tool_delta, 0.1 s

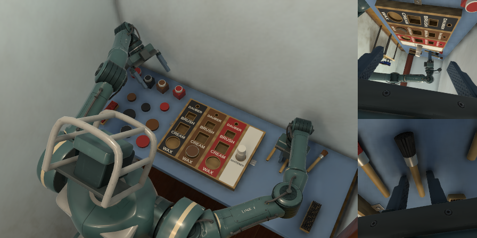R 316 1354 640, -11 98 -16, 81 0 -59, 31. L -171 1169 936, 52 63 -58, 72 5 70, 110. Base. Camera 1369, -6 84 53, 100 7 0

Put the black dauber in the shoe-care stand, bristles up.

R500500500500500500470 L500500500 B500500500
